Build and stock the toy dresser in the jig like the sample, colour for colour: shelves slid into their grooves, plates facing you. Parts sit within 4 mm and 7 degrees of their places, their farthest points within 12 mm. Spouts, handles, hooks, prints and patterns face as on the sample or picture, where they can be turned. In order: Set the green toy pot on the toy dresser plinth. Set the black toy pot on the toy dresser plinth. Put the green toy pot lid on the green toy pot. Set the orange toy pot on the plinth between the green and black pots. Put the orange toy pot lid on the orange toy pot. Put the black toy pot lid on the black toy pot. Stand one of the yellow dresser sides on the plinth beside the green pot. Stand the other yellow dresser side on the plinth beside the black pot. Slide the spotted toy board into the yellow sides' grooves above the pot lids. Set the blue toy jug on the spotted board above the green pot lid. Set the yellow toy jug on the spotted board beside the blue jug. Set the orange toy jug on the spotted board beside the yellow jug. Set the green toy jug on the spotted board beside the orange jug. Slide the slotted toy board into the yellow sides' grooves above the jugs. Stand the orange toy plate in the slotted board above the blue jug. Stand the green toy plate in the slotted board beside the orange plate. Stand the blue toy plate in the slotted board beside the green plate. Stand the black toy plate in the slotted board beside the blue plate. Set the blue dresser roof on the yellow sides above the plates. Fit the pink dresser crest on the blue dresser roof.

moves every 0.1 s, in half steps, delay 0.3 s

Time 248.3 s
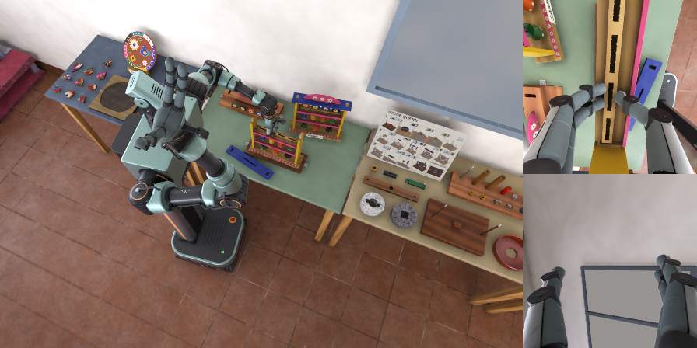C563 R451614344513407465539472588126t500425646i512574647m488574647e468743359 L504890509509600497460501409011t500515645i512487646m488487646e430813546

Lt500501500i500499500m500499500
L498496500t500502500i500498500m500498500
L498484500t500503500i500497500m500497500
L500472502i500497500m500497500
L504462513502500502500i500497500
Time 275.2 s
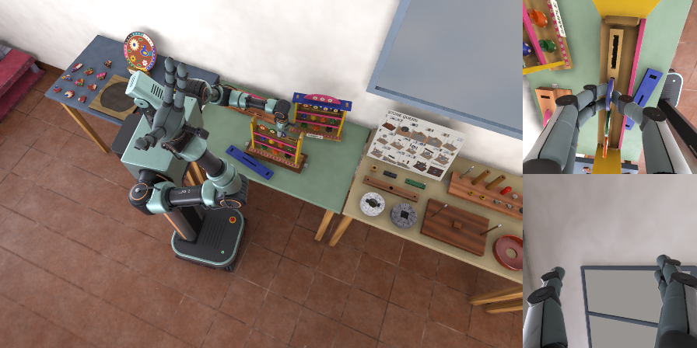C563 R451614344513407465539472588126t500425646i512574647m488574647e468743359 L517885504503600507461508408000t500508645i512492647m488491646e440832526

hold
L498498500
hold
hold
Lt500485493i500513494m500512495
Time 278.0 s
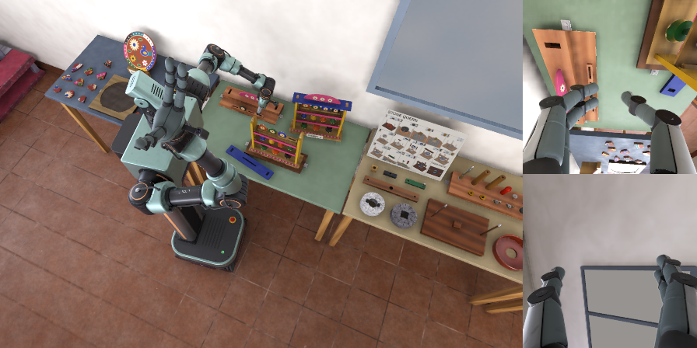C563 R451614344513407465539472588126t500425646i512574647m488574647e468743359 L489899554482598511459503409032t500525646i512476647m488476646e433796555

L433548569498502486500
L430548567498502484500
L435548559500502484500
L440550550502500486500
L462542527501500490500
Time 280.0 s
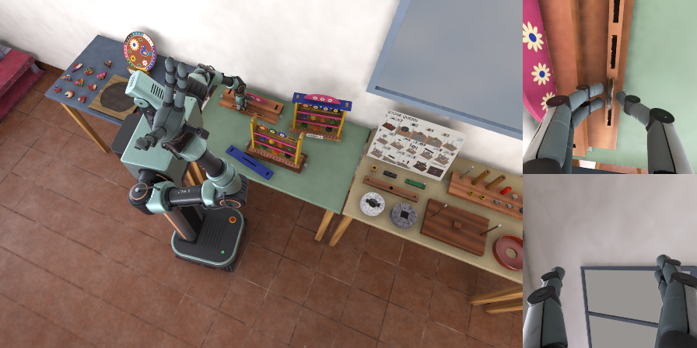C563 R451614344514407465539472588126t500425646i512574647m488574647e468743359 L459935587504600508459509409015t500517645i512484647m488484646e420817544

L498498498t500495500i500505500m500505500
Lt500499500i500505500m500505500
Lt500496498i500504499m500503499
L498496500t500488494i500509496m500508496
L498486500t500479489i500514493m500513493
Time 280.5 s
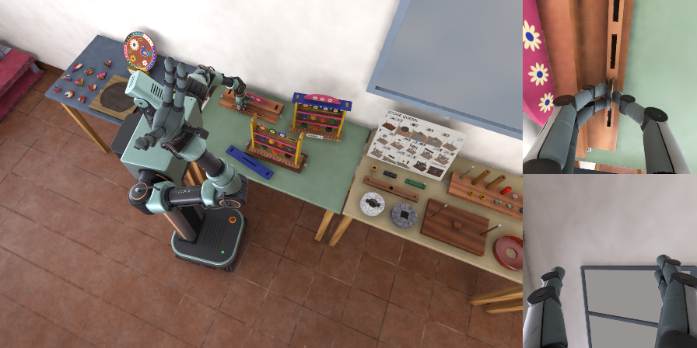C563 R451614344513407465539472588126t500425646i512574647m488574647e468743359 L459935587504600508459509409003t500510646i512490647m488490647e420818544

L500470498t500479488i500515492m500515493
L509454493t500479489i500516492m500515493
L522446485498500502500
L544446464497500504500
L562450446497500504500
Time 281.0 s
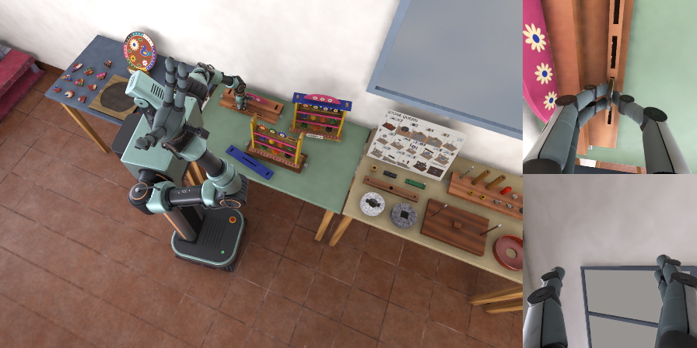C563 R451614344514407465539472588126t500425646i512574647m488574647e468743359 L459933587504600508459509409000t500509645i512492647m488491646e419814546

L572454438497500504500
L577456432497500504500
L575458430499500504500
L569456431
L567454429
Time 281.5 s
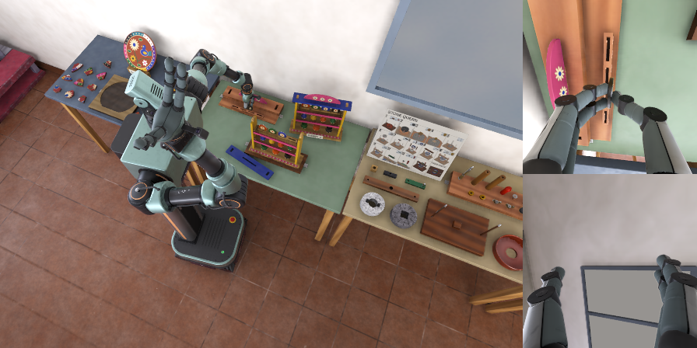C563 R451614344513407465539472588126t500425646i512574647m488574647e468743359 L472920577501600507459507409000t500509645i512492647m488491646e422802553

L565454429
L563454428
L561452428
L561448428
L559446426500500498500
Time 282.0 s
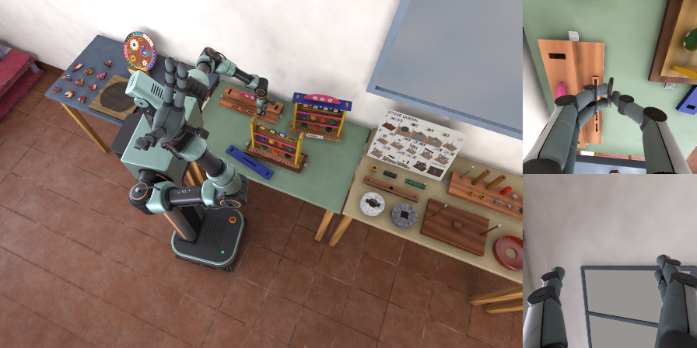C563 R451614344513407465539472588126t500425646i512574647m488574647e468743359 L492909558499600507458506409000t500509645i512492647m488491646e429801553

L557448427501500496500
L559446428499500496500
L557446429499500496500
L557444429501502494500
L555444427501502494500
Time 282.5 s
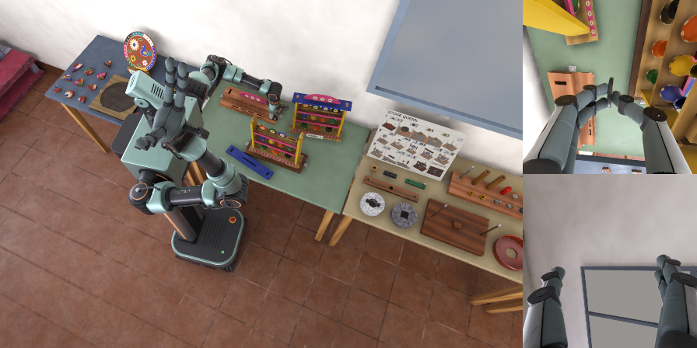C563 R451614344514407465539472588126t500425646i512574647m488574647e468743359 L509895539500600507459507409000t500509645i512492647m488491646e435809548

L552446421501500494500
L543454413
L531464410502500498500
L519480410502500500500
L508498416502500502500
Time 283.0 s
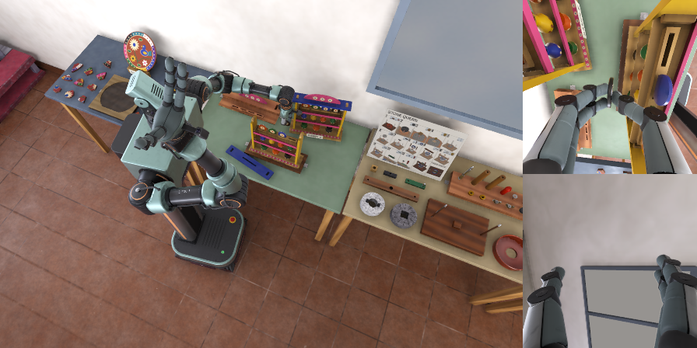C563 R451614344514407465539472588126t500425646i512574647m488574647e468743359 L525881519505600507458508409000t500509645i512492647m488491646e445822536

L500516443
L496522473500500502500
L495514493
hold
hold
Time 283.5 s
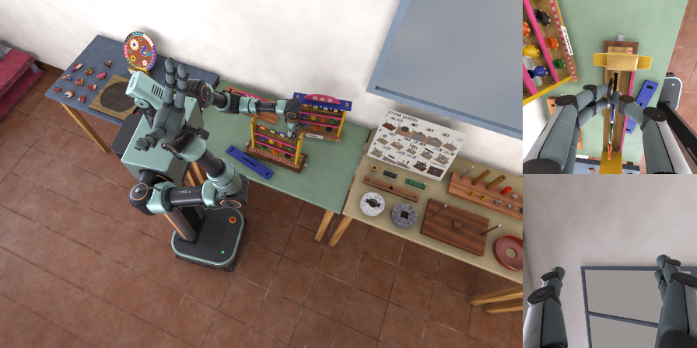C563 R451614344514408464539472588126t500425646i512574647m488574647e468743359 L530878498504600508458509410000t500509645i512492647m488491646e452835514

hold
L500502500498500502500
L500506502493500503500
L500512502
L498518502
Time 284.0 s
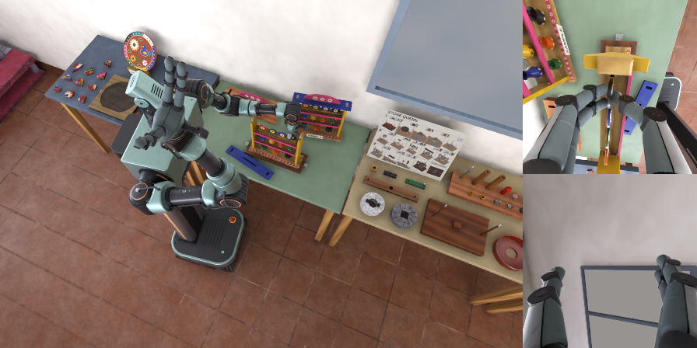C563 R451614344513407465539472588126t500425646i512574647m488574647e468743359 L530881498504600508458509409000t500509645i512492647m488491646e452836513

L496518499
L496512499
L496510499
hold
hold
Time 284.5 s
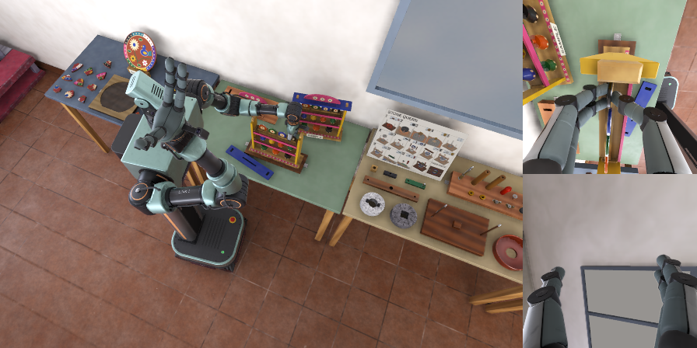C563 R451614344514407465539472588126t500425646i512574647m488574647e468743359 L531884498502600505458505409000t500509645i512492647m488491646e452836513

hold
L498500500t500481490i500517491m500516492
L498490500
L498480500
L496474497500500498500
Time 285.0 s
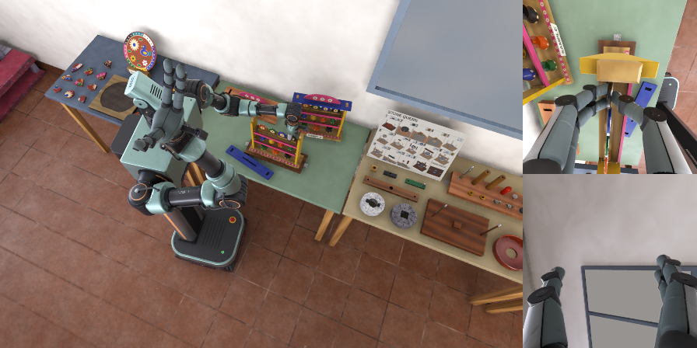C563 R451614344513407465539472588126t500425646i512574647m488574647e468743359 L530884498503600505458506409000t500508645i512492646m488491646e452836513

L496482497
hold
L496496499
hold
hold
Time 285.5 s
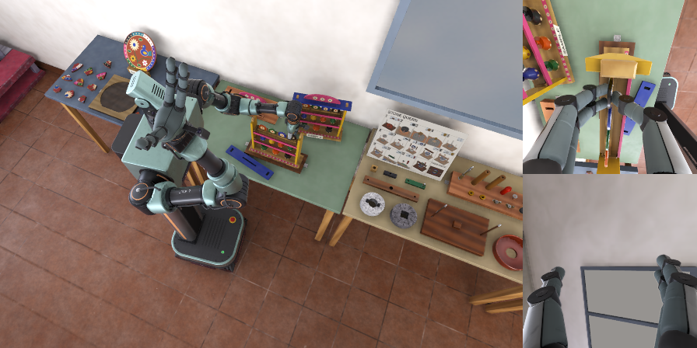C563 R451614344514407465539472588126t500425646i512574647m488574647e468743359 L531881498503600505458506409000t500509645i512492646m488491646e452835514

L500502498502496500500
L503506496504494501500
L501512496
L498516498
L496516499
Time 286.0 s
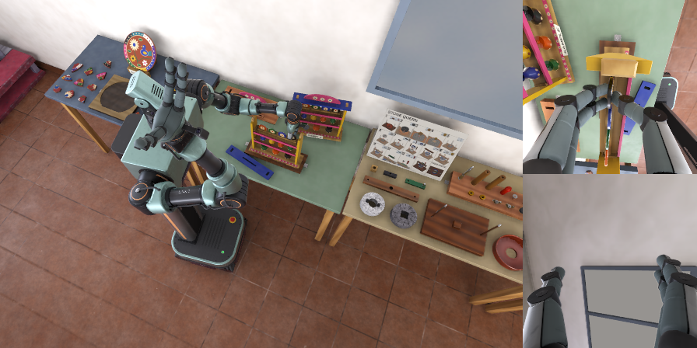C563 R451614344514407465539472588126t500425646i512574647m488574647e468743359 L531881498503600506459506409000t500509645i512492646m488491646e452835514

L496512499
L498508500
hold
hold
L498508502
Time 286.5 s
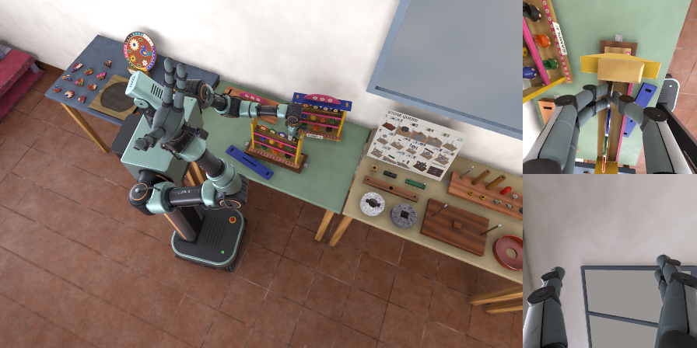C563 R451614344513407465539472588126t500425646i512574647m488574647e468743359 L531884497503600507461507408000t500508645i512492646m488491646e452836511

hold
hold
hold
L498500502
L498490500
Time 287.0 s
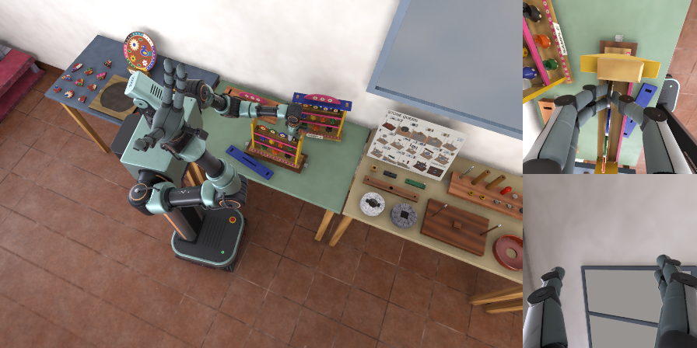C563 R451614344513407465539472588126t500425646i512574647m488574647e468743359 L531884497503600507461507408000t500508645i512492646m488491646e453836511

L498482500
L498476500
L496482499
hold
hold
hold
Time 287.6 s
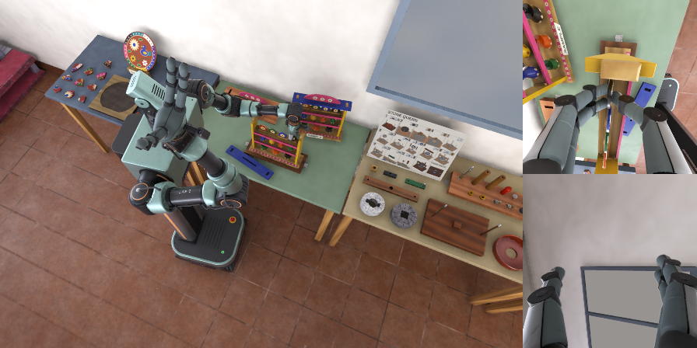C563 R452614344514407465539472588126t500425646i512574647m488574647e468743359 L531882497502600507461507408000t500509645i512492646m488491646e453836512

hold
hold
hold
L498498498
hold
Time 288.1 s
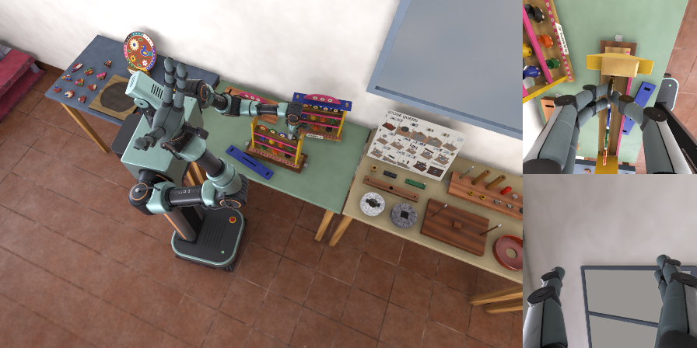C563 R451614344513407465539472588126t500425646i512574647m488574647e468743359 L531881497502600507461507408000t500509645i512492646m488491646e453836512

hold
hold
L494500501
L490502501498500500500
L492508501
L494512501
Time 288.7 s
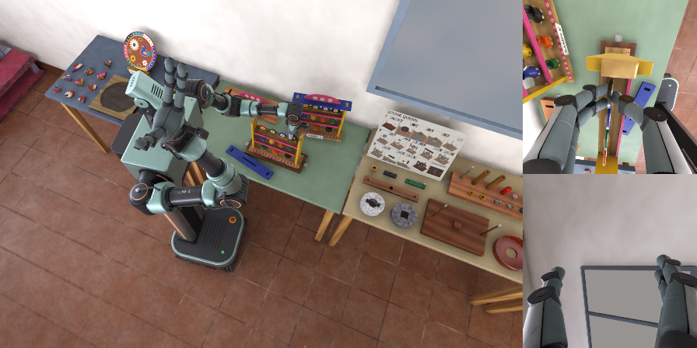C563 R451614344513407465539472588126t500425646i512574647m488574647e468743359 L531881497502600507461507408000t500509645i512492646m488491646e453836512

L494510501
L494506501
hold
hold
hold
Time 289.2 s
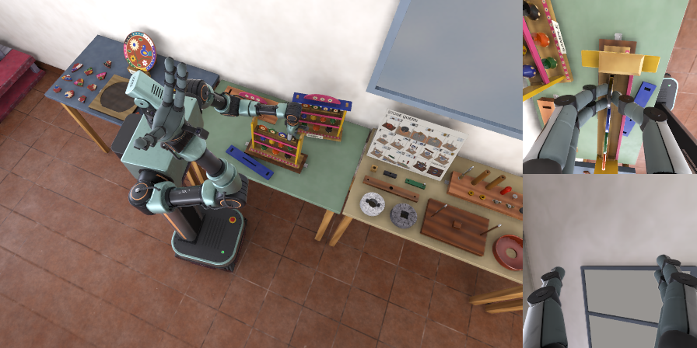C563 R451614344513407465539472588126t500425646i512574647m488574647e468743359 L530884498502600506461506408000t500509645i512492646m488491646e452836513

hold
hold
L496498499
hold
Lt500482491i500517492m500517492
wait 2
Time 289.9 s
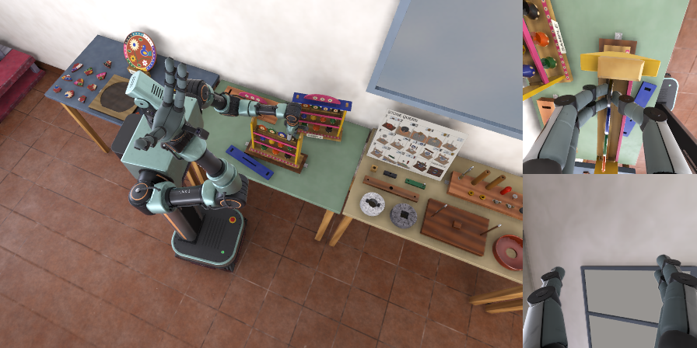C563 R451614344513407465539472588126t500425646i512574647m488574647e468743359 L530884498502600506461506408000t500509645i512492646m488491646e451836513

L496500499t500490496i500509496m500509496
Lt500499500i500501500m500501500
Lt500501500i500499500m500498500
L498498500t500503500i500497500m500497500
L498486500t500504499i500496499m500497499
L496470499t500508500i500492500m500492500
L494454497500502498500t500516500i500484500m500485500
L485448490499502496500t500523501i500478501m500477501
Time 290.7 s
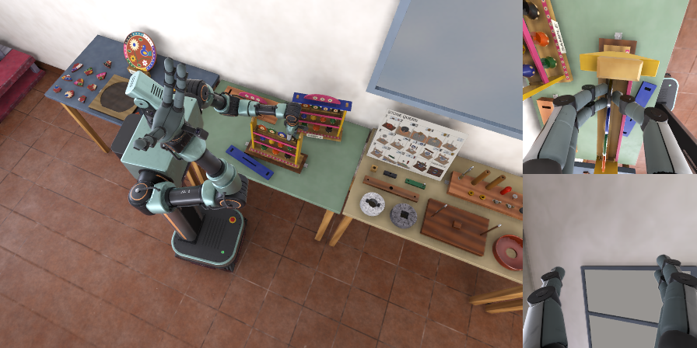C563 R451614344513407465539472588126t500425646i512574647m488574647e468743359 L529884498502600506461506408004t500511645i512490647m488489646e451836513

L464462472499504494500t500525500i500475500m500475500
L438484457497508492500t500518500
L421508446497508493500
L413524445496510497500
L414544451496510499500
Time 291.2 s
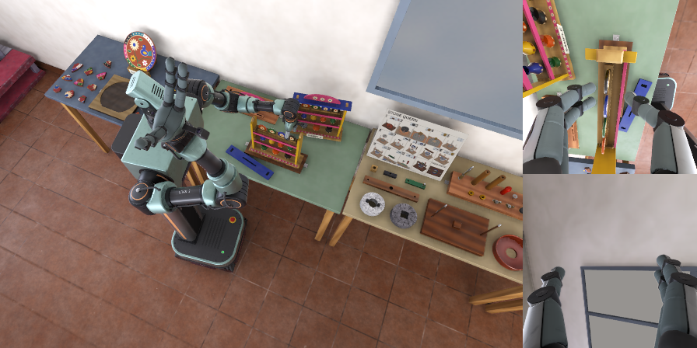C563 R451614344514407465539472588126t500425646i512574647m488574647e468743359 L526875495505600505459507409048t500533646i512468647m488468647e449835517

L417560462497510504500
L421572472497508506500
L426578481497508506500
L430586492497508504500
L435590501499508504500
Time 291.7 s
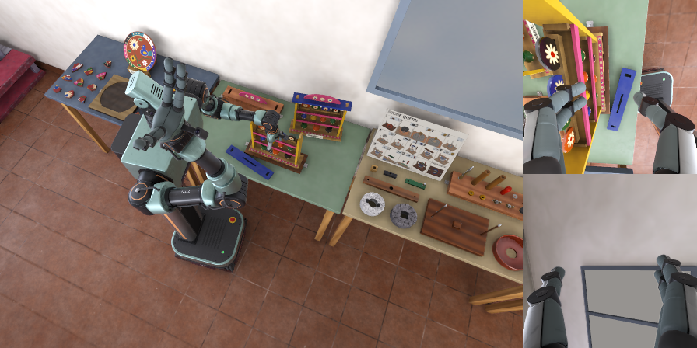C563 R451614344513407465539472588126t500425646i512574647m488574647e468743359 L505883483508600502452506413068t500543646i512458646m488458646e429842513

L442592510499508504500
L447594515499508504500
L450596521499508504500
L454592522499508504500
L458588522499506504500
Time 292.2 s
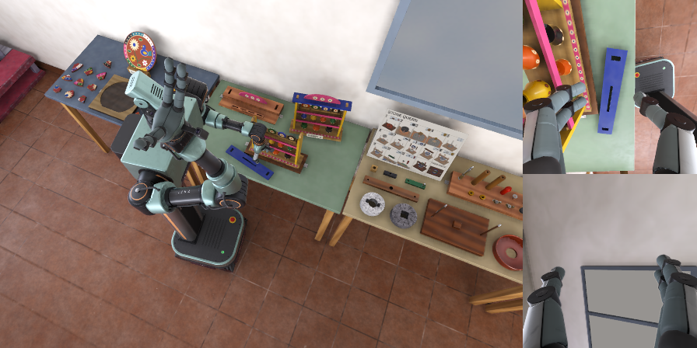C563 R451614344513407465539472588126t500425646i512574647m488574647e468743359 L487906481504600500445502416068t500543646i512458646m488458646e410843508

L463582521500504502500
L476562513
L487536504500502500500
L496516501
hold
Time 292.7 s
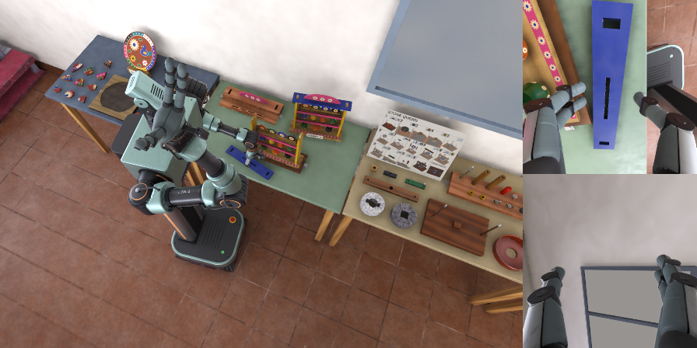C563 R451614344514407465539472588126t500425646i512574647m488574647e468743359 L476932487500600500440500420068t500543646i512458646m488458646e405843506

hold
hold
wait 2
L490492503
L481486505
L472486510
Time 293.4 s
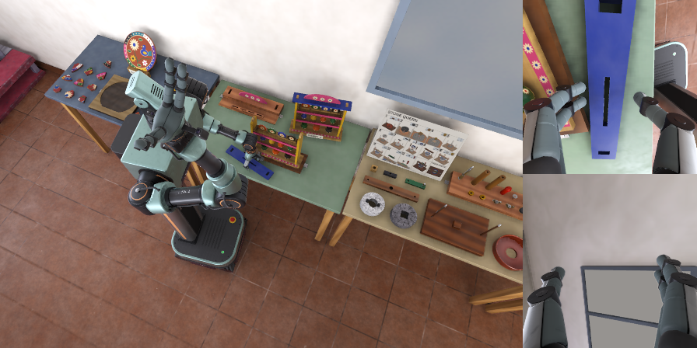C563 R451614344513407465539472588126t500425646i512574647m488574647e468743359 L474937487500600500439500421068t500543646i512458646m488458646e405843505

L470492514
L476502511
L487512506
hold
L498502500
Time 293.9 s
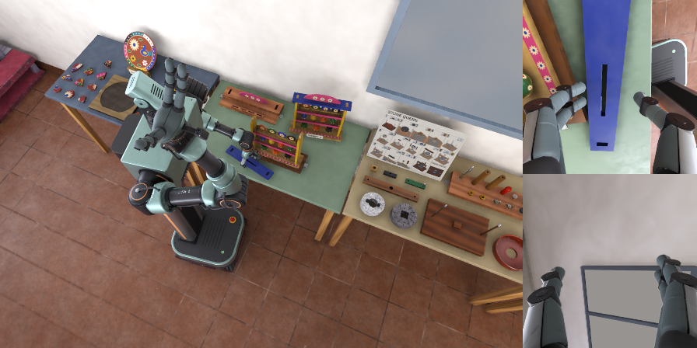C563 R451614344513407465539472588126t500425646i512574647m488574647e468743359 L470935489500600500439500421068t500543646i512458646m488458646e401841508

hold
hold
L500508502
L502516502
L502518500
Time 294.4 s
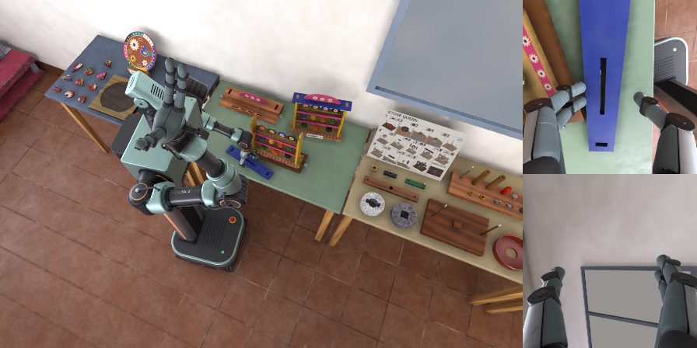C563 R451614344514407465539472588126t500425646i512574647m488574647e468743359 L468937490500600500439500421068t500543646i512458646m488458646e400841508

L498518500
L496514497
L495512495
L491510493500500500500
L493502493
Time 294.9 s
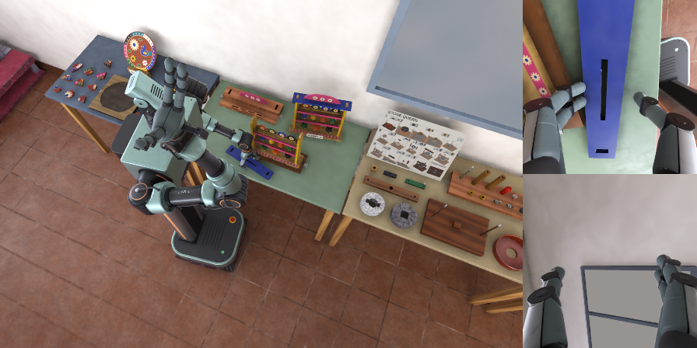C563 R451614344513407465539472588126t500425646i512574647m488574647e468743359 L469940491500600500439500421068t500543646i512458646m488458646e402842507

hold
L496498497
hold
hold
L500500502
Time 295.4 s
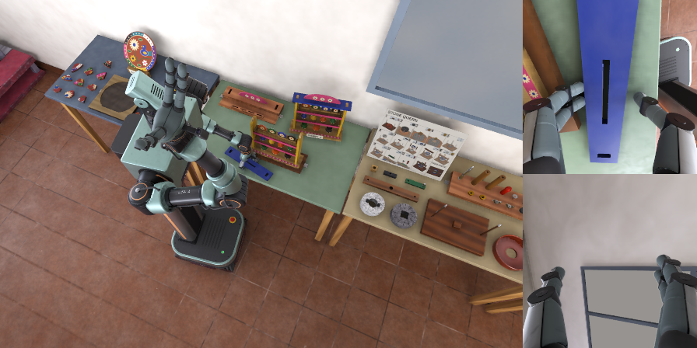C563 R451614344514407465539472588126t500425646i512574647m488574647e468743359 L467942489500600500439500421069t500543646i512457646m488457646e401842505

L501500504500498500500
L501500504
L503502505
L501502504m500500501
Li500498501m500499501
hold
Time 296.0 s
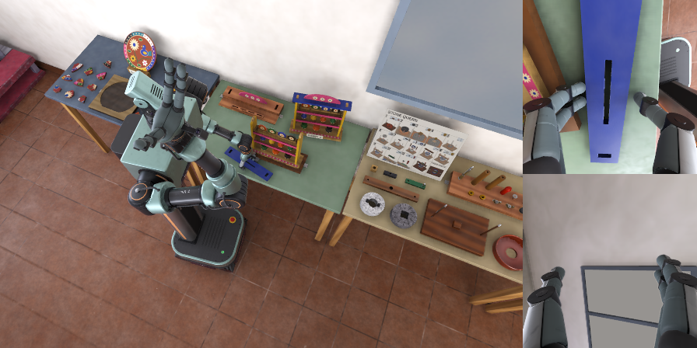C563 R451614344513407465539472588126t500425646i512574647m488574647e468743359 L468942490500600500440500420068t500543646i512458646m488458646e402842505

Li500498501
Lm500497501
hold
Lt500496500i500503500m500504500
L498500502t500495500i500505500m500505500
Lt500495500
Lt500495500i500505500m500505500
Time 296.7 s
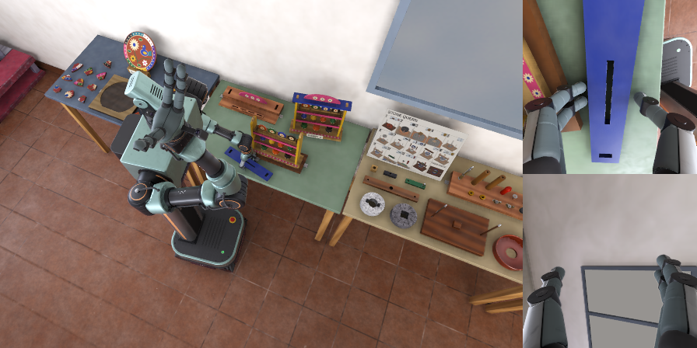C563 R451614343513407465539472588126t500425646i512574647m488574647e468743359 L468942490500600501440501420068t500544646i512459647m488459647e402842505

Lt500495500i500505500m500505500
Lt500495500i500505500m500505500
Lt500499500i500505500m500505500
Lt500495499i500504499m500504499
L498500500t500485497i500511498m500511498
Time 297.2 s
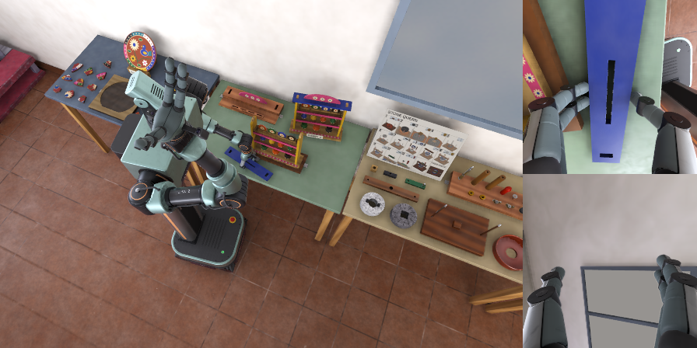C563 R451614344513407465539472588126t500425646i512574647m488574647e468743359 L468942490500600501440501420056t500537646i512463647m488463647e402842505

Lt500476493i500517496m500518496
Lt500474493i500519496m500519496
Lt500474492i500521495m500521495
L498498500
L498486498
L498470498
L505444497498498500500
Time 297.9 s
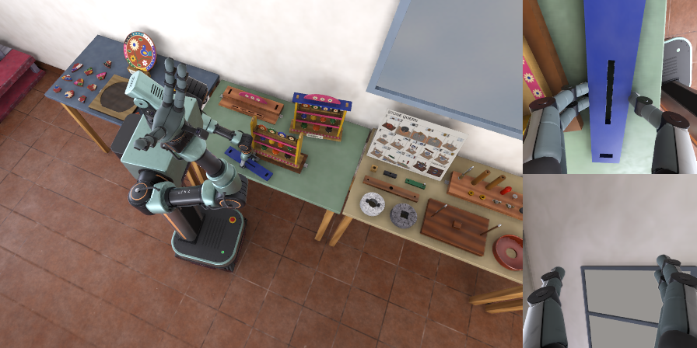C563 R451614344513407465539472588126t500425646i512574647m488574647e468743359 L468942490500600500440501420052t500534645i512465646m488465646e402842505

L511422494498496500500
L518406490498494502500
L522400487498492502500
L526398486498490502500
L530396488498490500500
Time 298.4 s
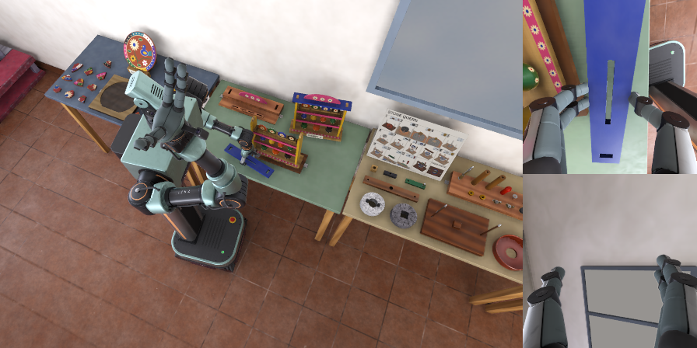C563 R451614344513407465539472588126t500425646i512574647m488574647e468743359 L470929489500600499441500419052t500534645i512465646m488465646e400840510

L533398493498490500500
L533398497498492500500
L535402499498492500500
L538402503500492500500
L541402508502490500500
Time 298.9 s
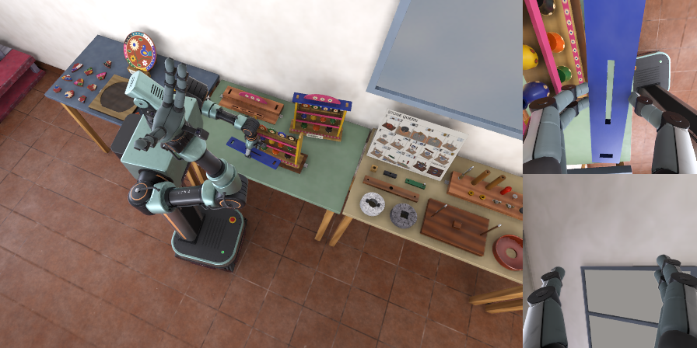C563 R451614344514407465539472588126t500425646i512574647m488574647e468743359 L478902487500600497449498414052t500534645i512465646m488465646e406836521

L543406512502492500500
L548408517502492500500
L553412524504494501500
L559424537504496501500
L562442547
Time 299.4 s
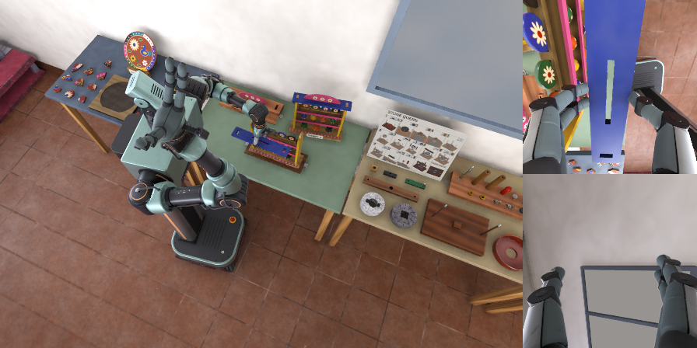C563 R451614344514407465539472588126t500425646i512574647m488574647e468743359 L488878488500600498455498411052t500534645i512465646m488465646e424826537

L560468557502498498500
L554492558
L534510541
L514518518
L501512504
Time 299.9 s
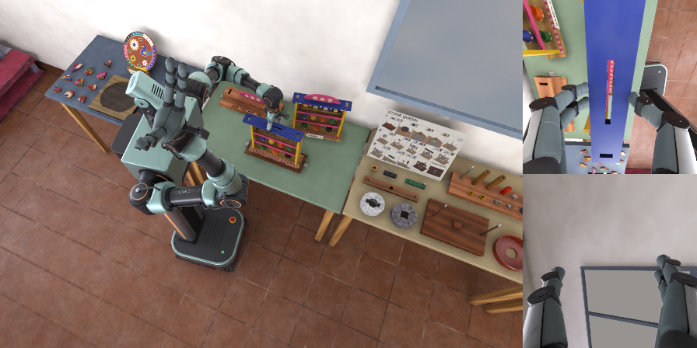C563 R451614344514407465539472588126t500425646i512574647m488574647e468743359 L506862501500600501459501409052t500534645i512465646m488465646e442808548

L496502499500500500500
hold
hold
L496502499
L496508499502500498500
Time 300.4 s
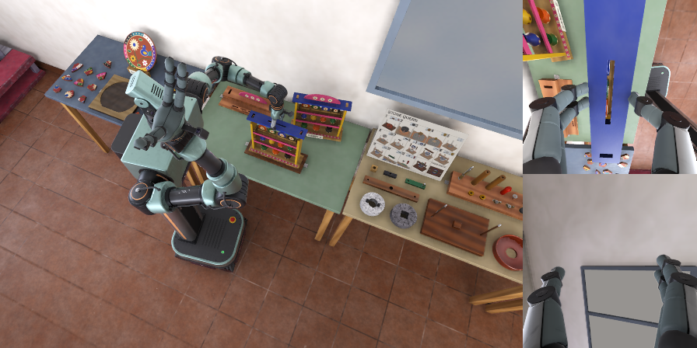C563 R451614344513407465539472588126t500425646i512574647m488574647e468743359 L510865505500600501459501409052t500534645i512465646m488465646e442808547

L494510497
L496508497
L496506497
L496504499
hold
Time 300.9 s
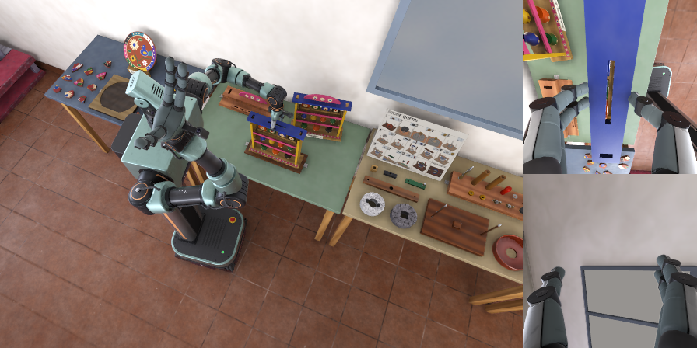C563 R451614344514407465539472588126t500425646i512574647m488574647e468743359 L510867505501600501459502409052t500534645i512465646m488465646e441810546

hold
hold
L498504500
L498512500
L496516499
L496514499
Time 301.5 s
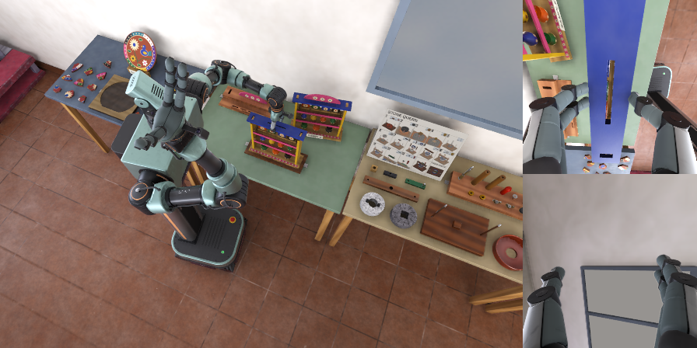C563 R451614344514407465539472588126t500425646i512574647m488574647e468743359 L510868505501600501459502409052t500534645i512465646m488465646e441811545

L496514499
L498514500
L498514502
hold
L498510502
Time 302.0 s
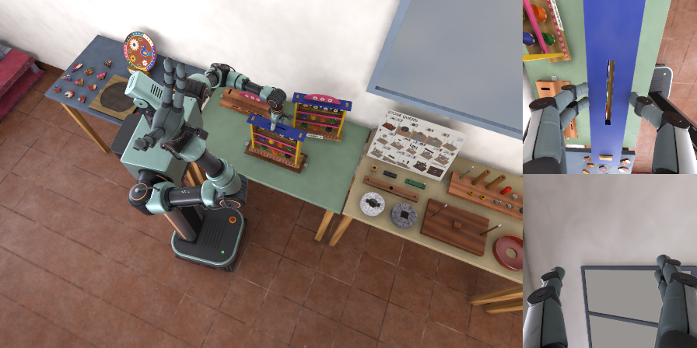C563 R450614344513407465539472588126t500425646i512574647m488574647e468743359 L510871505501600502459502409052t500534645i512465646m488465646e440815543

L498504502
L496500501
L496498501
hold
hold
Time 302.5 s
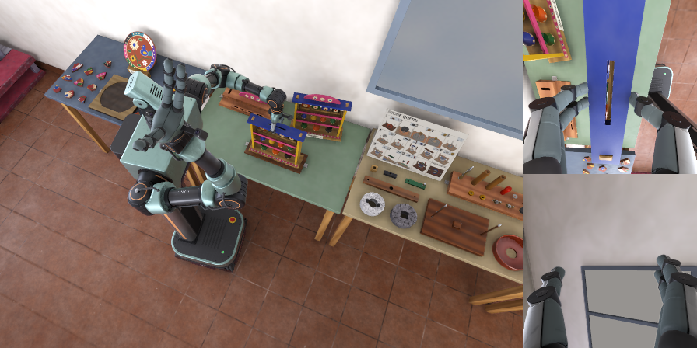C563 R451614344513407465539472588126t500425646i512574647m488574647e468743359 L510871505501600502459502409052t500534645i512465646m488465646e440815543

L496498499t500481495i500516497m500516497
L496496499t500493499i500505500m500505500
Lt500501500i500499500m500499500
Lt500502500i500498500m500498500
Lt500503500i500497500m500497500
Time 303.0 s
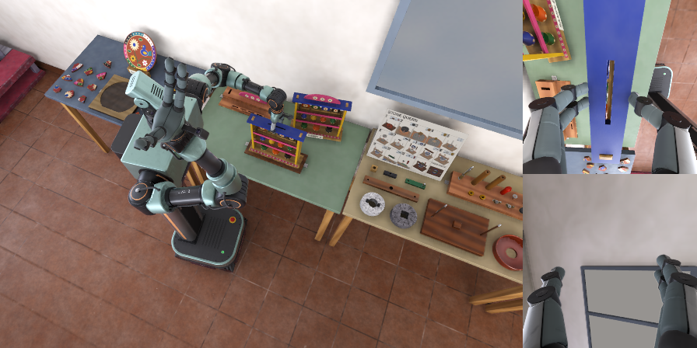C563 R451614344513407465539472588126t500425646i512574647m488574647e468743359 L510871505501600502459502409052t500534645i512465646m488465646e440814544

L498496500t500503500i500496500m500496500
L498486500t500506500i500496500m500496500
L498474502t500504500
L502464512499502504500i500499500m500499500
L508460529497502508500
